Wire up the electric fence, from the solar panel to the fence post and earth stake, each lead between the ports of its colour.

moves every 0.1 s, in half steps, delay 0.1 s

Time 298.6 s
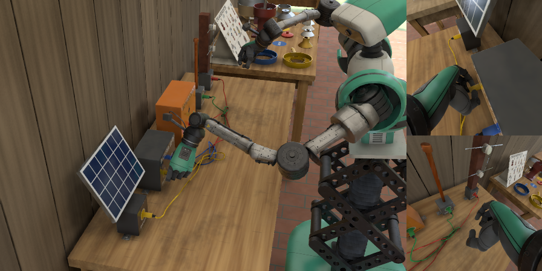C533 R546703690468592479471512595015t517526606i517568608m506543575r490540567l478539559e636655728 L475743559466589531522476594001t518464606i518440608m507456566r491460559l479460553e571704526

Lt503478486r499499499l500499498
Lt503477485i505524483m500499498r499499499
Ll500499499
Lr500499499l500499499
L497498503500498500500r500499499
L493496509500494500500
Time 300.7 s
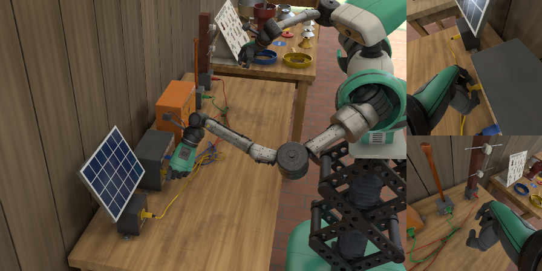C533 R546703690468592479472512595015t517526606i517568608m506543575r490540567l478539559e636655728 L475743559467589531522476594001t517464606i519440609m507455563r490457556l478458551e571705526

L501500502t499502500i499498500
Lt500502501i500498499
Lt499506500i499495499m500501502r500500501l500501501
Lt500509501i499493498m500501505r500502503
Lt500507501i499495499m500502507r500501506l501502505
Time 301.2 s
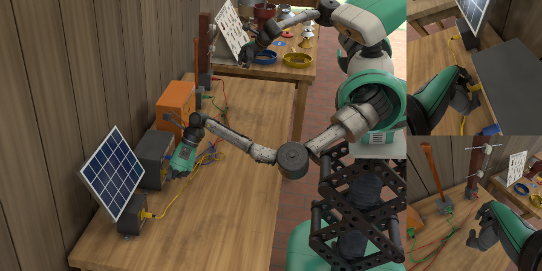C533 R546703690468592479471512595015t517526606i517568608m506543575r490540567l478539559e636655728 L476743559467589531522476594008t517469607i517435608m507456564r490459557l478459551e571705526

Lt501504500i500498500m500501507l500501504
L501498497m500500506r500500503l501501506
L512488493r500500502
L525476487m500500503r500500502l501501503
L534466481r500500502
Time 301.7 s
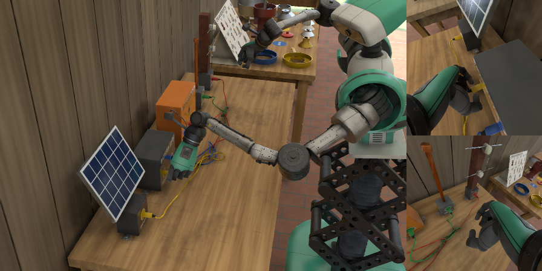C533 R545703690468592479471512595015t517526606i517568608m506543575r490540567l478539559e636655728 L477741558467589531522476594015t517474607i517432608m507457573r490460563l479460558e571705525

L537462480r500500502l500500501
L534468483r500500502l500500501
L526476489
L512486493
hold
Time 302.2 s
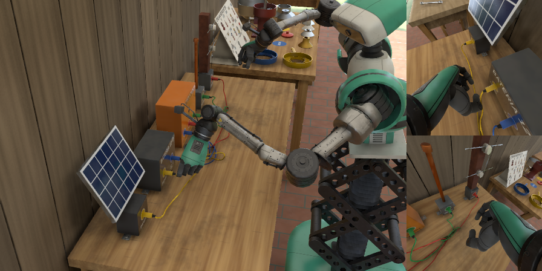C533 R546703690468592479471512595015t517526606i517568608m506543575r490540567l478539559e636655728 L486733554466589531523476594015t517474607i517432608m507457574r490460566l479461560e576704517

hold
L518488496494506502500t499503500i499498500e508490480
L536474493489512504500t499508501i499492500
L554464489485518505500t498511502i498489501
L563456486483520506500
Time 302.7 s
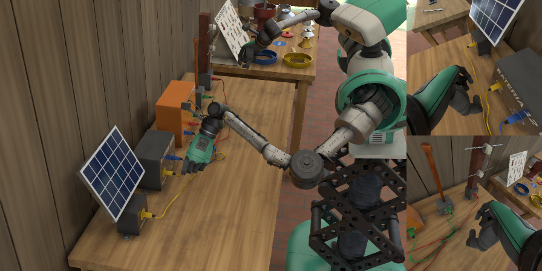C533 R545703690468592479471512595015t517526606i517568608m506543575r490540567l478539559e636655728 L491729553466590528529482594022t517479607i516427608m507457574r490460566l479461560e578702512

L565454485481522507500
L561458487481522507500i500499500
L551468488485518505500
L538476493491512503500
L518486498494506502500
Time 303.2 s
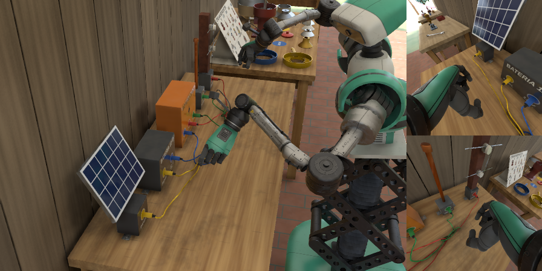C533 R546703690468592479471512595015t517526606i517568608m506543575r490540567l478539559e636655728 L506719549465591520546499589032t515485609i516421609m507457574r490460566l479461560e587696499

hold
L500500500
hold
hold
hold
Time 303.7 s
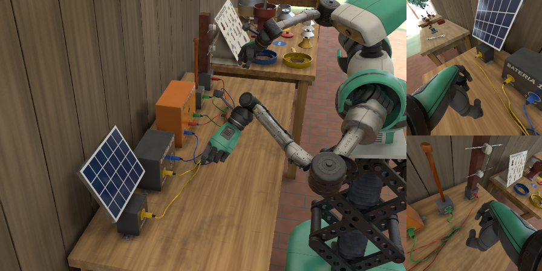C533 R546703690468592479471512595015t517526606i517568608m506543575r490540567l478539559e636655728 L508718549464592519547500588032t515485608i516421609m507457574r490460566l479461560e588695498

hold
hold
hold
hold
hold
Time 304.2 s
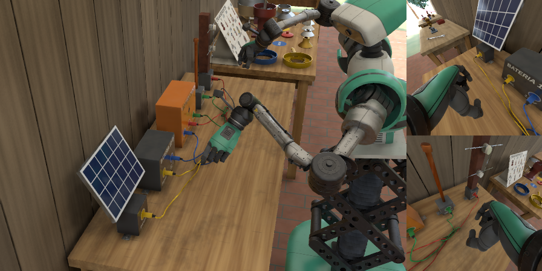C533 R546703690468592479471512595015t517526606i517568608m506543575r490540567l478539559e636655728 L508718549464592519547500588032t515485608i516421609m507457574r490460566l479461560e588695498

done
